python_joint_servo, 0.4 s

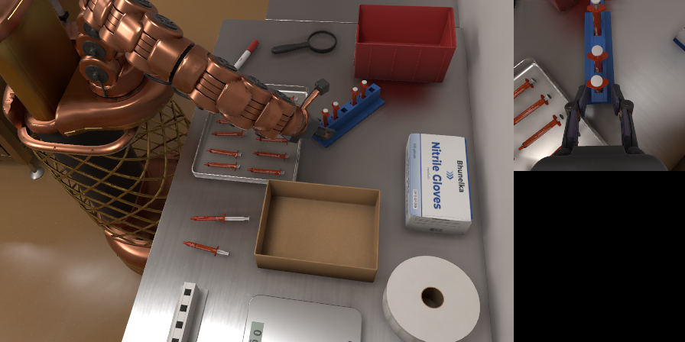R joints 0 12 30 18 -5 19 -91, 641 -151 41, 42 49 -77, 76 -65 0, 38. Torso joints 577. Camera 690 -856 932, -17 53 -83, 98 17 -9
arm.servo_j([0.001, 0.211, 0.520, 0.308, -0.086, 0.332, -1.591])
arm.gripper.move(0.038)
torso.move(0.577)

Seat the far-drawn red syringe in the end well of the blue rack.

arm.servo_j([0.009, 0.209, 0.520, 0.308, -0.091, 0.335, -1.591])
